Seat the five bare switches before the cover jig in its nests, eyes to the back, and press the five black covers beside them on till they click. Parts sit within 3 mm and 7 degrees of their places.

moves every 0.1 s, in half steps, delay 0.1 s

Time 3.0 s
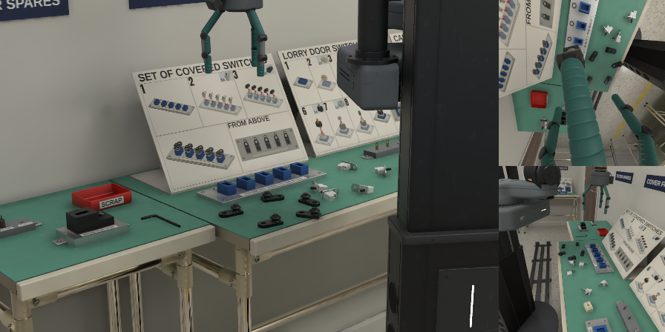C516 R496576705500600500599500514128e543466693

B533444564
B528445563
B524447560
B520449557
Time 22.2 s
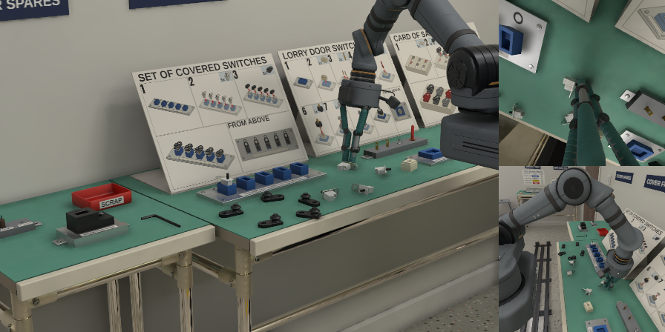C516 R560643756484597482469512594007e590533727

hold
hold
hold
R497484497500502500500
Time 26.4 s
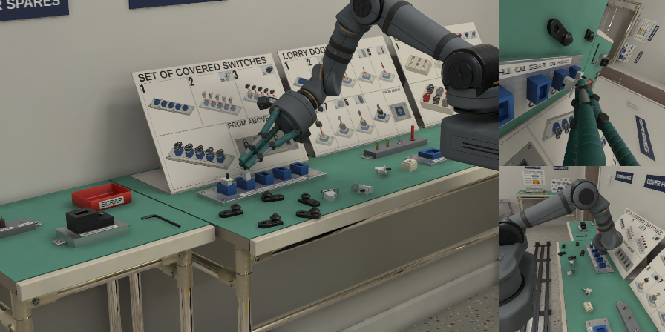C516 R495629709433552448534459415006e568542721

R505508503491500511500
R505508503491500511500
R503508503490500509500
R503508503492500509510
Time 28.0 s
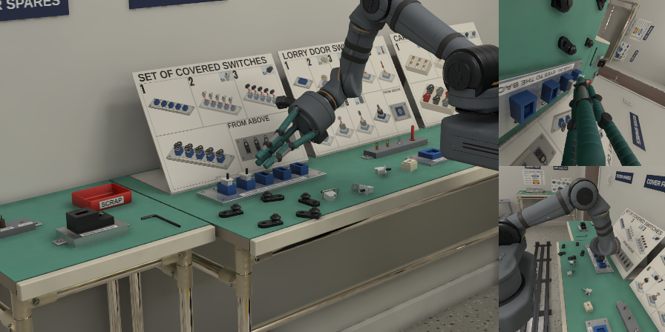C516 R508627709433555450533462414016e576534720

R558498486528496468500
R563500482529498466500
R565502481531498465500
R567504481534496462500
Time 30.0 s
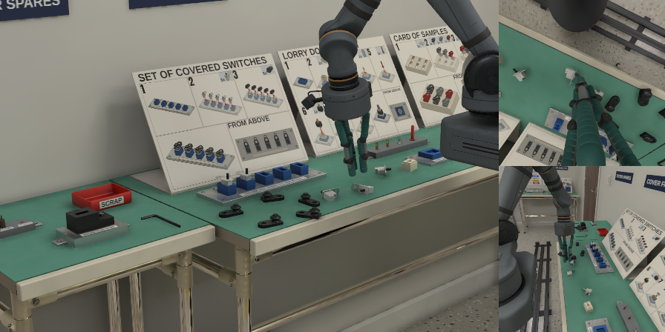C516 R556629695517597517528512405016e581512674

R506538506
R506546506500498500500
R506544506
R508536506
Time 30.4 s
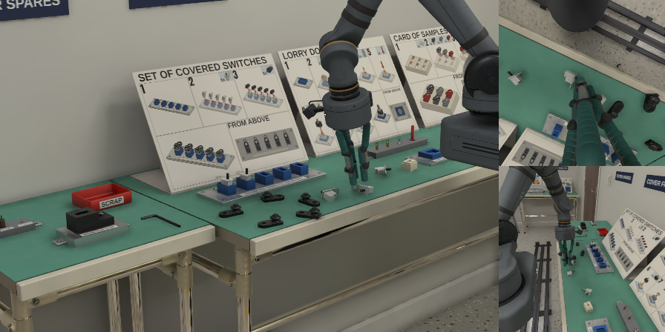C516 R557637696517597517528512405016e575516676

R506526504
R501516504
R501508502
hold
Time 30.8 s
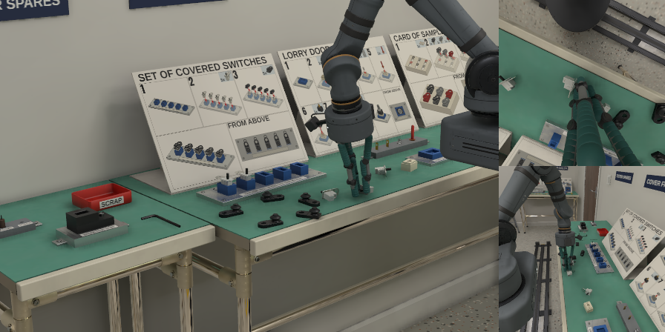C516 R558642697517597517528512405016e573519677

hold
R500500500500500500484
hold
R500502500
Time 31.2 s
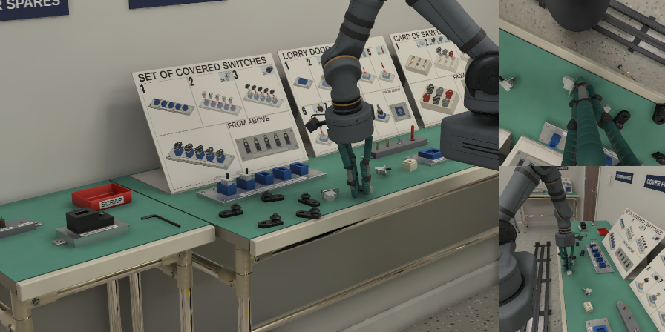C516 R558642697517597517528512405012e573519677

hold
hold
hold
R500500500
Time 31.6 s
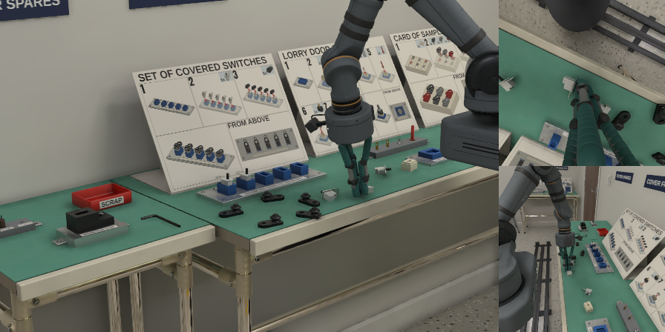C516 R558643697517597518528512405007e573519677

hold
hold
hold
R498488501
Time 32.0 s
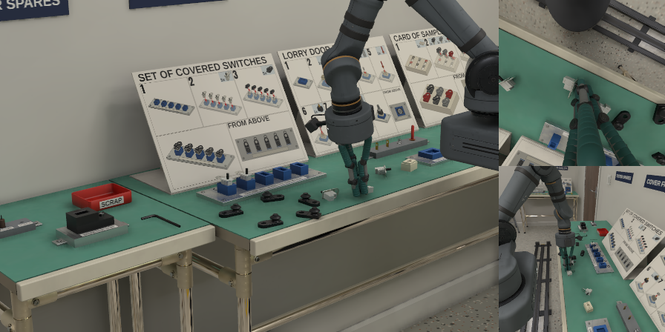C516 R558643697517597517528512405006e573519677

R494474502499500503500
R480458509491500511500
R463448514483502518500
R450454520476504524500
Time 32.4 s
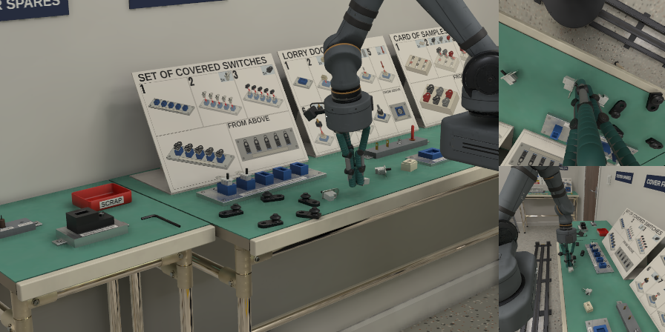C516 R555636698511598514528510404006e577515678

R444468522473504528500
R444476522474502529500
R444480522474502529500
R442482523474504529500
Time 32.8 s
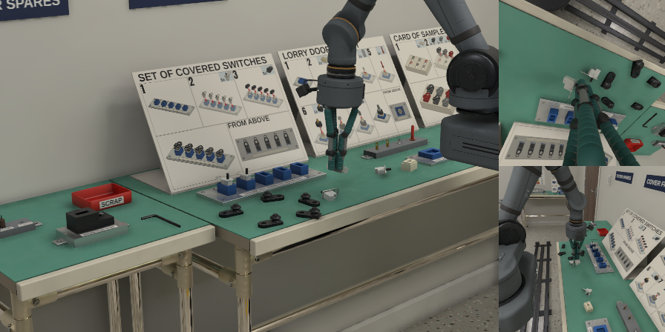C516 R543629703491600495525498403006e583509687

R440482523474504531500
R435484525471502534500
R427484528467502536500
R422484531464504539500
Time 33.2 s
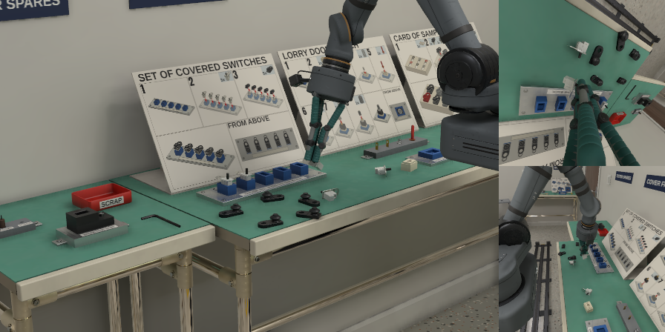C516 R530625708469592476525484404006e582510699

R420488532463504541500
R428490529464504539500
R437494526467504536500
R446500521471504533500e481566571
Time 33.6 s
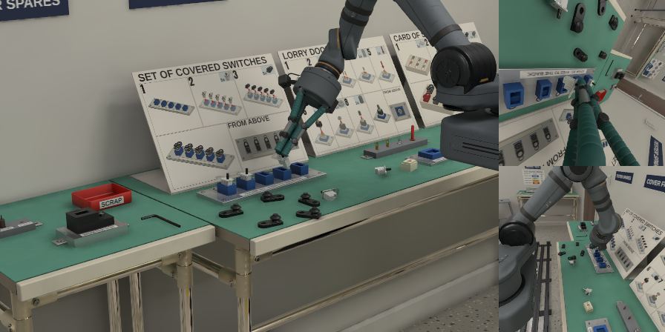C516 R512623715444569453530465412006e575523722

R457506518475504527500e483566560
R474512510483502518500e489550539
R485514505490502509500e492532521
R494510502
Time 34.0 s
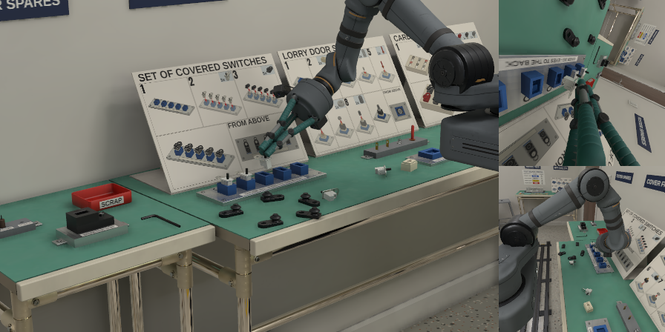C516 R506625718435553446534458416006e572535732

R500508500
R500506500
hold
hold
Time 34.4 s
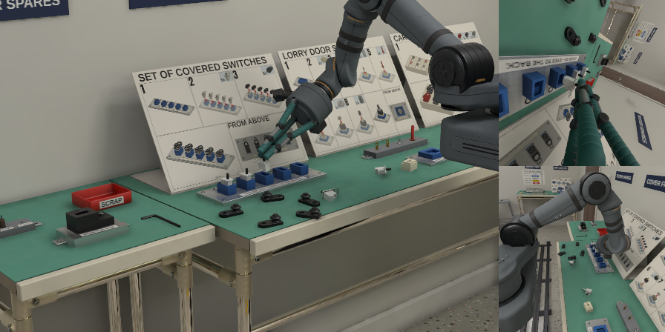C516 R506626718434553446534458416006e571536732

hold
R502502499501502502500
R502506499504504505500
R500508500506502506500
R500506500
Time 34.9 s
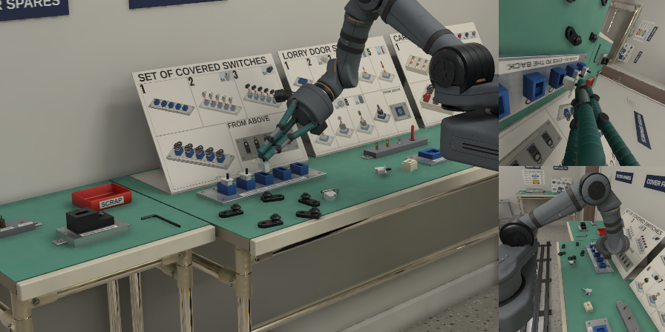C516 R506626718433552448534459415006e572536732

R500506500
R498508501
R499508498497502503500
R503508501494502506500
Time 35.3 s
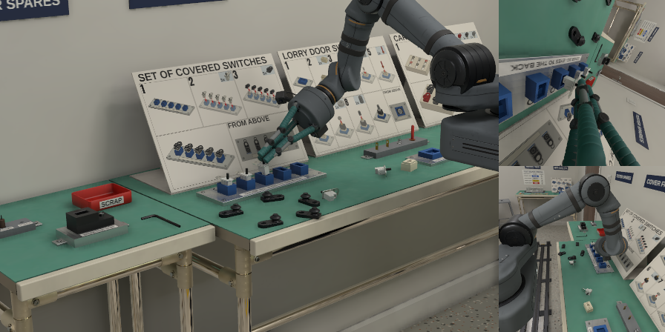C516 R506628717432552449535461415006e572537732

R505508503490500509500
R503508503489500512500
R503508503491500511500
R504508501493500511500
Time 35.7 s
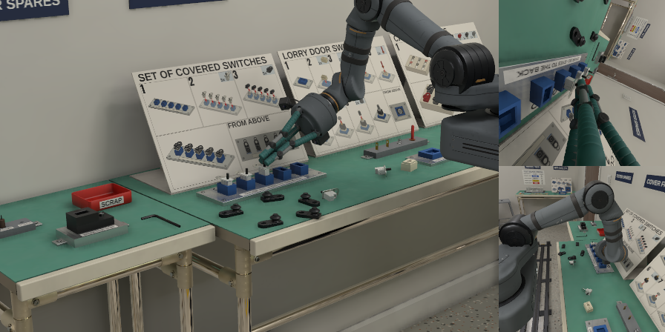C516 R507630718428543446537458417006e572544738

R503508503492500509510
R501506504494500506500
hold
hold
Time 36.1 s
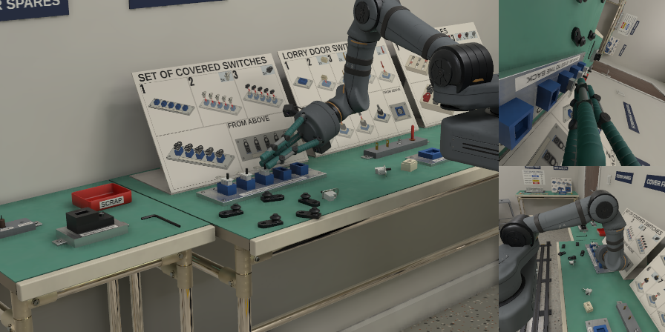C516 R507631719426537444540456419016e572549742

hold
hold
R514492506504498501500
R531482511513496502500
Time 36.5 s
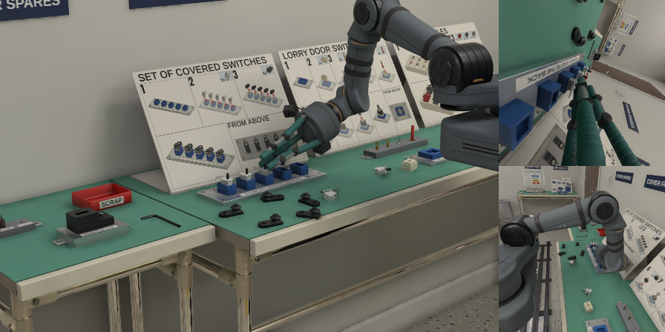C516 R507631719426537444540457419016e573548742

R555480520534488508500
R574486522557478513500
R585492523571470517500
R590496524574462516500
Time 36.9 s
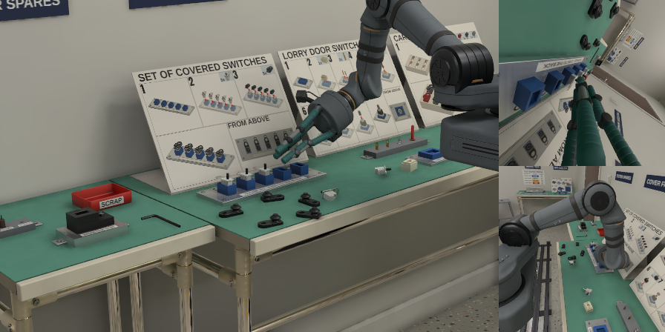C516 R518628722428546448548480415016e581539739

R591498523576458514500
R590502524575454510500e551450450
R591504521573448506500e546454446
R591504521571446505500e543460451
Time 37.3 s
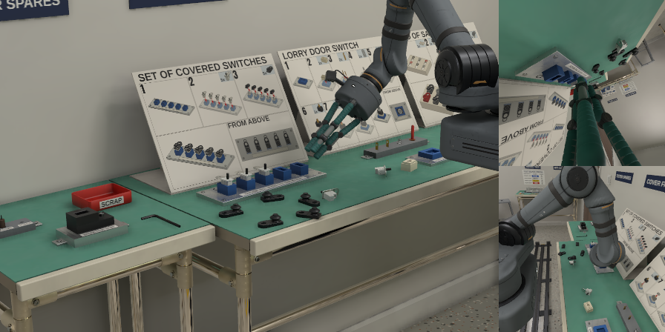C516 R538627728436565460571531436016e593526730

R588506524568444501500e539464450
R587504523565440498500e534466449
R586506521563436494500
R583506522560434491500
